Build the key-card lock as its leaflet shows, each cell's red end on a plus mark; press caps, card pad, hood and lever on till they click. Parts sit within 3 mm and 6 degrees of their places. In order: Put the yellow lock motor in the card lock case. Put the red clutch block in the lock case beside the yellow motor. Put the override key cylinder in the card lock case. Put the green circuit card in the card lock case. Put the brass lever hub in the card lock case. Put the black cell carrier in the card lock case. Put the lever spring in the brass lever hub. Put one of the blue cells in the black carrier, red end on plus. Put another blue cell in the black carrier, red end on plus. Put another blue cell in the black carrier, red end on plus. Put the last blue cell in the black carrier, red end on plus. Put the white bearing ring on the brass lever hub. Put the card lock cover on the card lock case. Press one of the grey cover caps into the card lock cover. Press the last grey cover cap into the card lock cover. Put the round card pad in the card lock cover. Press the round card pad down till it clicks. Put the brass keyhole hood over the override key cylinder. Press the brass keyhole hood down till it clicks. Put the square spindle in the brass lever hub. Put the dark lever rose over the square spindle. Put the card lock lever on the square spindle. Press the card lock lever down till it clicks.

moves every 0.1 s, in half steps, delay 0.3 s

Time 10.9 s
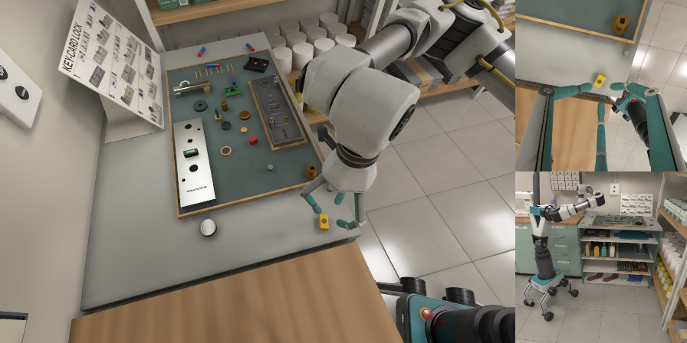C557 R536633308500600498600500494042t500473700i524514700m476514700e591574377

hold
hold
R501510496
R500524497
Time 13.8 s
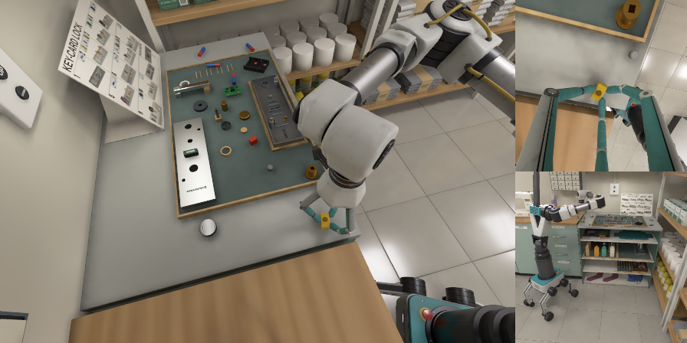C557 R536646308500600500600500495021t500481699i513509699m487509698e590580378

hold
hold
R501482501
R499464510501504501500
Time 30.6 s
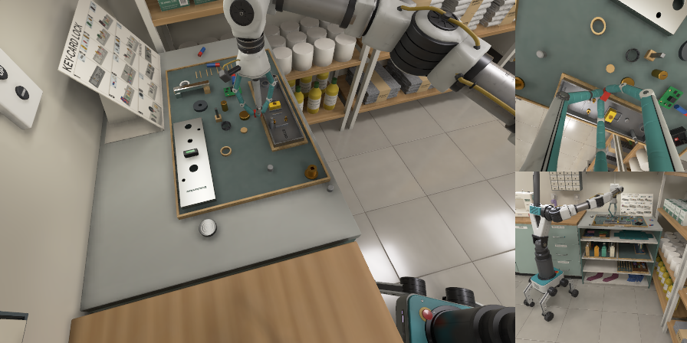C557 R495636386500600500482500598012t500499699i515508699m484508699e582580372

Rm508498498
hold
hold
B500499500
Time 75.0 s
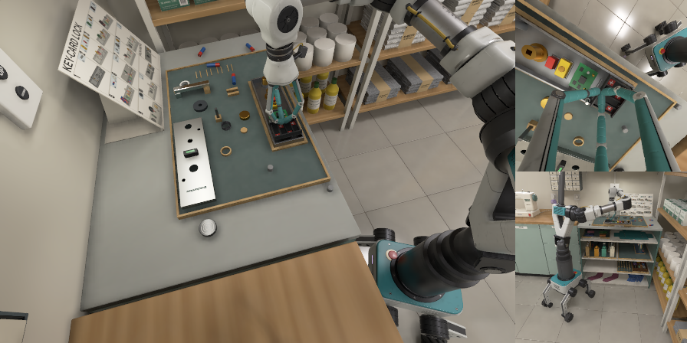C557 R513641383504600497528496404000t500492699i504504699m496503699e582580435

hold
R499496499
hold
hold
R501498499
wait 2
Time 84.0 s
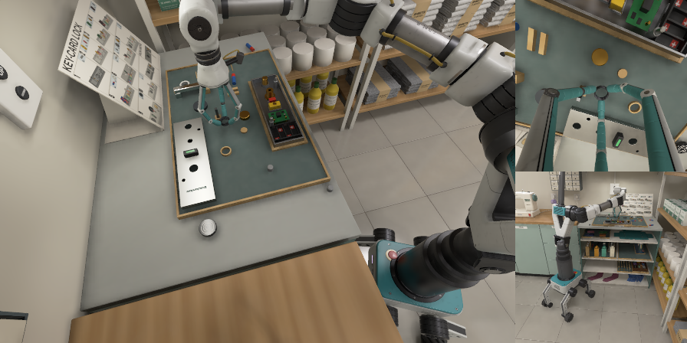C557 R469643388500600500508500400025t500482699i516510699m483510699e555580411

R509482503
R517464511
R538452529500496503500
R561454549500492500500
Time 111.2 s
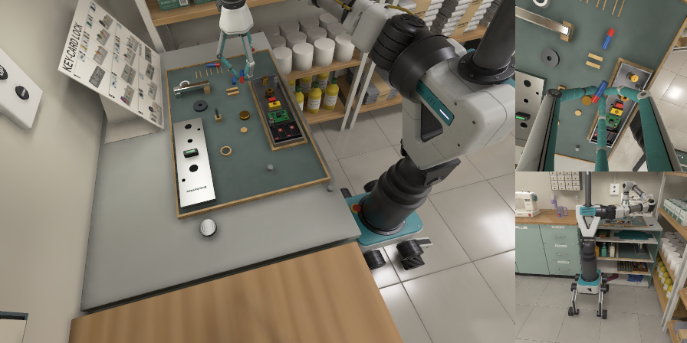C557 R485627415499600501600501508013t500485700i508507698m491507698e529590482

R570512395499486499500e451484449
R567524400499488499500e453490448
R557544413499488499500
R547558429499490499500
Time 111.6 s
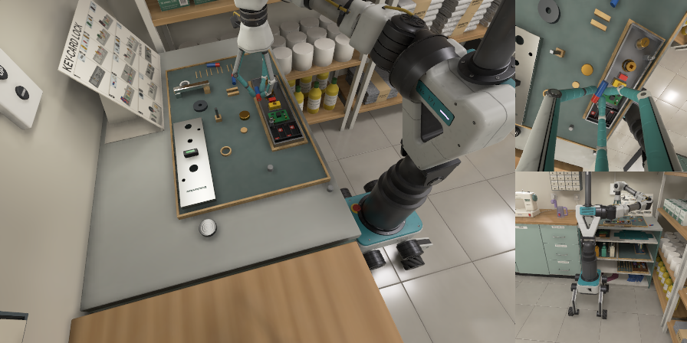C557 R498628395499600501598501518013t500485700i508507698m491507698e520588474

R532562453
R518554476
R508532491
R504514499
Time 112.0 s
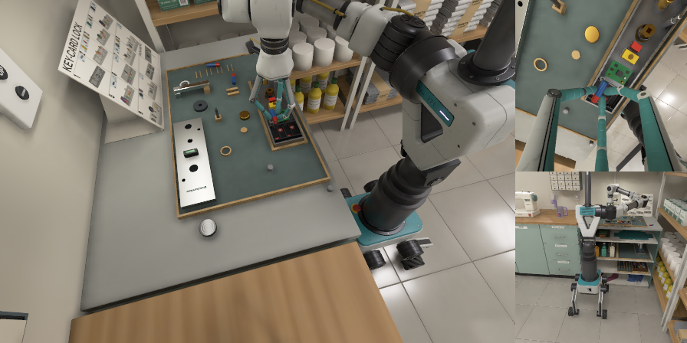C557 R508635379499600501597500525013t500485700i508507698m491507698e511586463

hold
hold
hold
hold
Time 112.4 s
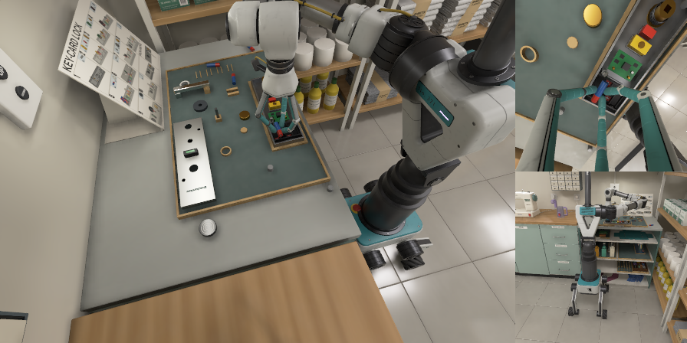C557 R510642376500600500597500526013t500485700i508507698m491507698e509589462

hold
hold
R503498500
hold
hold
R501498499
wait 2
R501500501489500497500
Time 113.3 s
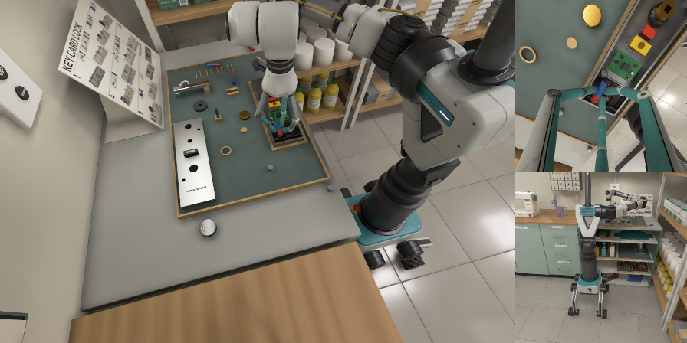C557 R510642377500600500597500526013t500485700i508507698m491507698e509589462

R499504504480500495500
R499504507480500495500
R500502506
R501502499497500500500
R503504497504500501500
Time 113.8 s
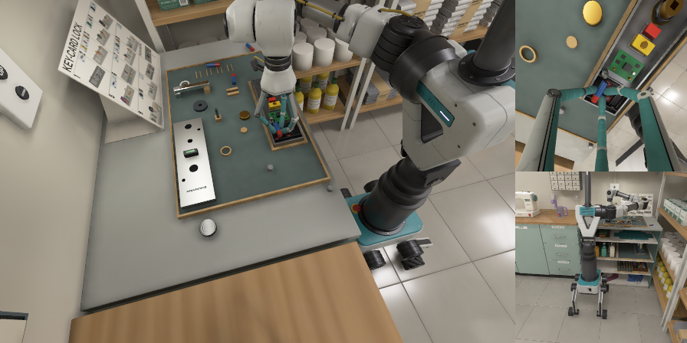C557 R510643377502600493597500526013t500485700i508507698m491507698e512591466

R504508493511500503500
R504508493516500504500
R503504494513500504500
R503500497
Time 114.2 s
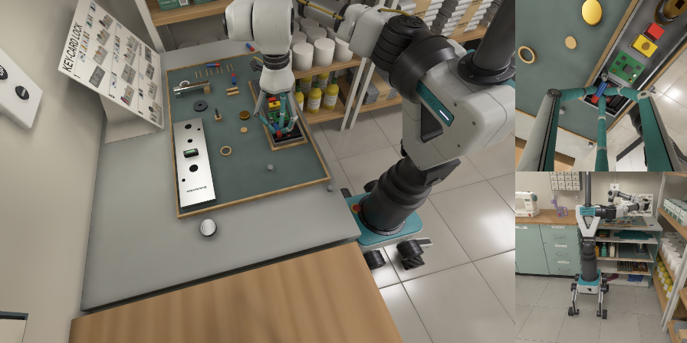C557 R509644377503600491597500526013t500485700i508507698m492507698e514593469

hold
hold
hold
R501498499t500504498i498497499m502497499
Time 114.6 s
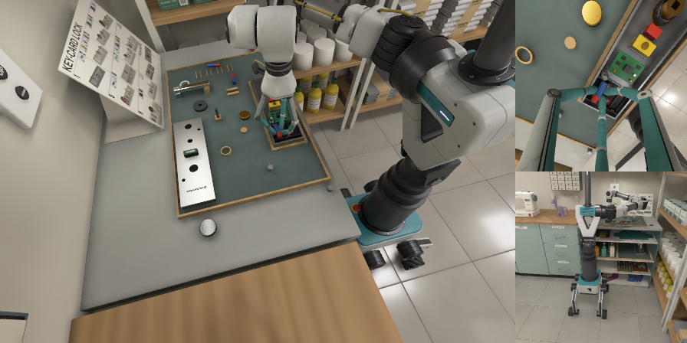C557 R510645377500600498597500526013t500485700i508508698m492508698e511592464

R501496499t500502500i499499500m501499500
R501494499t500499500i501500500m499500500
R503490497i501500500m499500500
R501476499t500498500i502500500m498500500
R500458503500498500500t500498500i502501500m498501500
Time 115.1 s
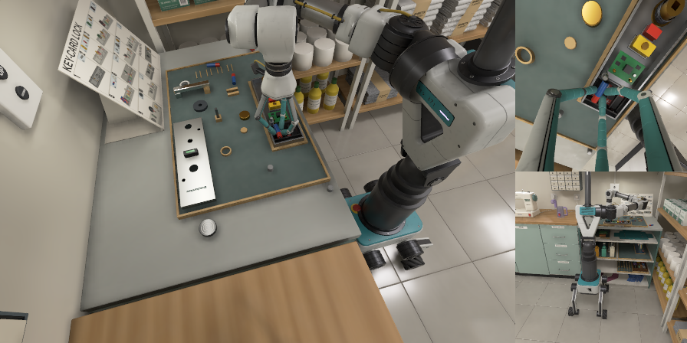C557 R510645377500600498597500526013t500485699i508508698m492508698e511592464

R487440521500490500500t500498500i502501500m498501500e517482517
R472432545501480501500t500499500i503501500m497501500e530482532
R455442571501470501500i504500501m496500501e546492551
R444458588501462501500
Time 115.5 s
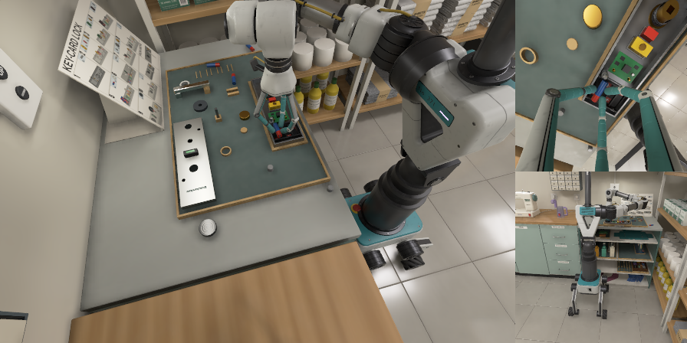C557 R509642377501600498597500526017t500482700i510509698m490509698e511590464

R439474600500458500500i503500501m497500501
R434486604500456500500
R433494605501456501500
R433496605503454503500
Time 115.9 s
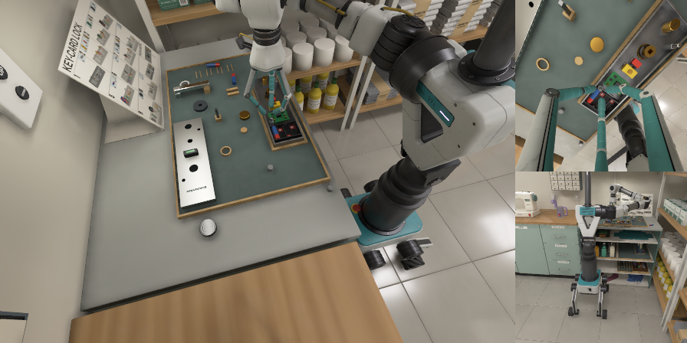C557 R502631388500600498591500542022t500481700i514509699m486509699e517588471

R434498604503454503500
R434498604503454503500
R433498605501456501500
R433496605501456501500
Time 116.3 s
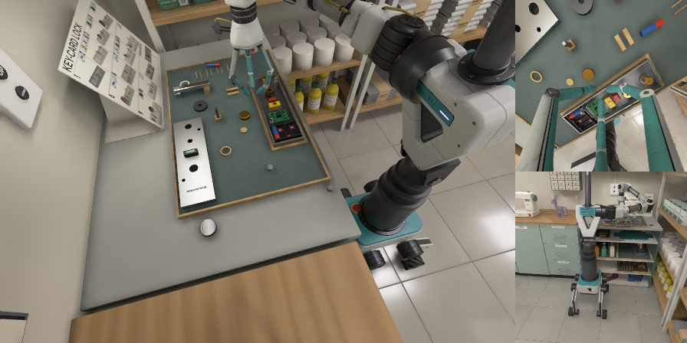C557 R491630405501600498579500562024t500481700i516509699m484509699e527592480

R433496605501454501500e526498517
R434498604503454503500e517498511
R434498604503454503500e509498506
R433502602503454503500
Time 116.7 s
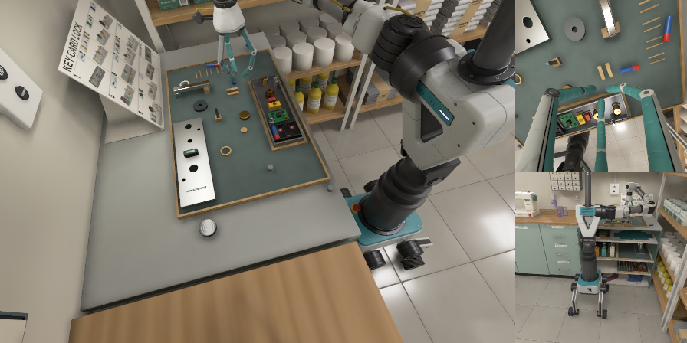C557 R477630426501600498556501583024t500481700i516509699m484509699e533594485

R433506602500456503500
R437516601500456503500
R443534592503460503500
R450550580503466503500
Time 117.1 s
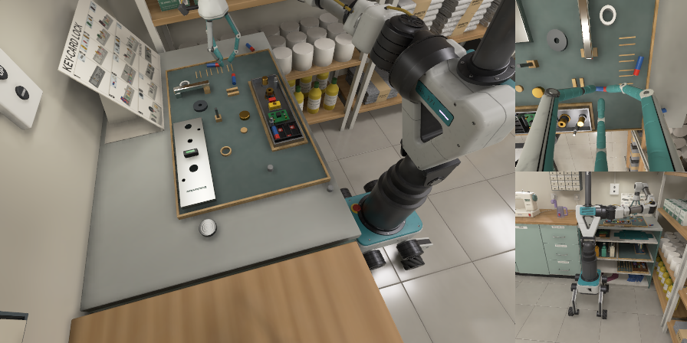C557 R464630446501600499530500595024t500481700i516509699m484509699e534594486

R466554551503476503500
R483550528
R494530509501494501500
R501512501
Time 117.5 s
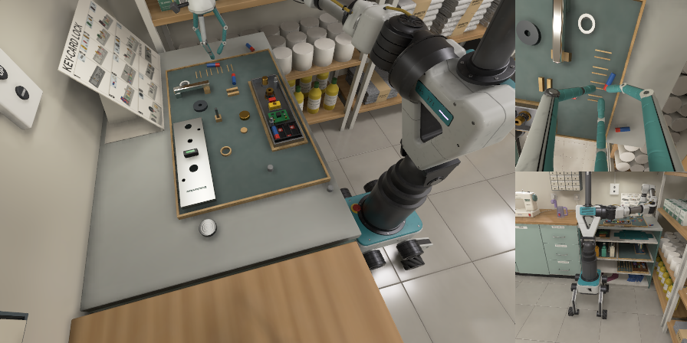C557 R453636463501600499505501600024t500481700i516509699m484509699e533595486

hold
hold
hold
R501512496
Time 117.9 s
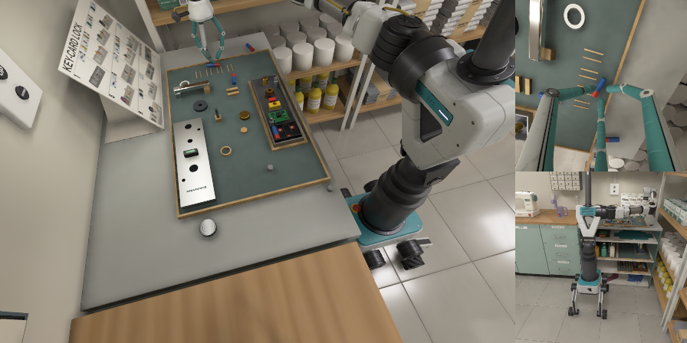C557 R451643467501600500500500600024t500481700i516509699m484509699e534596486

R501526496
R503532497
R504528499
hold
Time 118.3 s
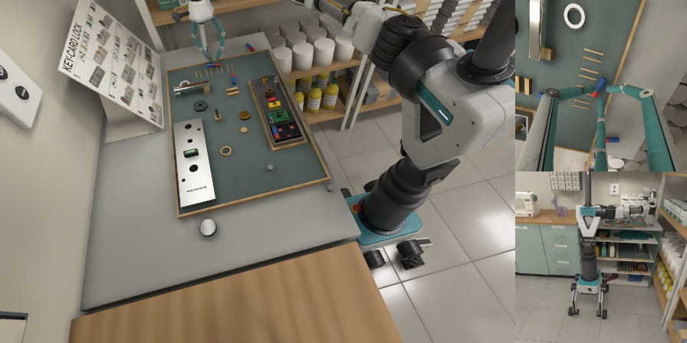C557 R451643467501600500499500600024t500481700i516509699m484509699e534597486

R503506497
hold
Rt500503500i498498500m502498500
Rt500505500i497497500m504497500
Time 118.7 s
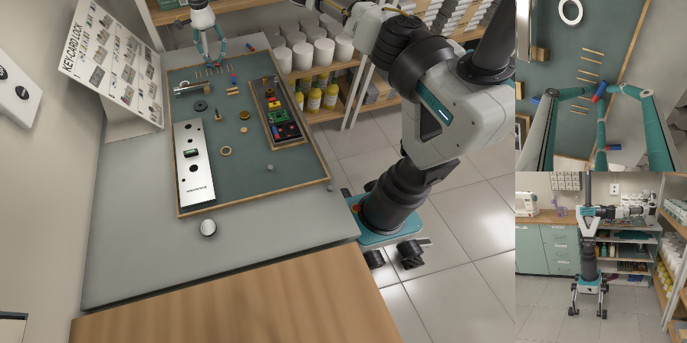C557 R451649466500600500499500600024t500482700i516510699m484509699e535598487

Rt500505500i497497500
Rt500501500i496497500m504497500
Ri501500500m504497500
Rm504497500
